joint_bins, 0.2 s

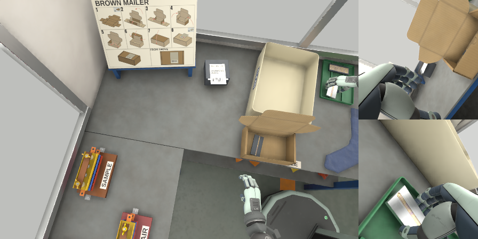R joints 74 79 96 70 43 -13 -113, 504 -539 844, 3 -7 -100, 95 30 1, 40, tips 13 14 105, 18 66 105, 3 66 106, -11 65 102. L joints 135 37 11 101 -26 -7 -79, 589 178 1001, 43 -22 -88, -46 78 -42, 56, tips 12 -5 104, 18 -74 105, 3 -73 105, -10 -74 102. Torso joints 709. Base. Camera 748 354 1827, 22 -24 -94, -75 -66 0

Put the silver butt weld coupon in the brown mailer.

133 129 129 129 134 128 127 79 128 128 128 128 128 128 128 128 128 128 128 128 128 128 128 128 128 128 128 177 128 128 128 128 128 128 128 128 128 128 128 128 128 128 128 128
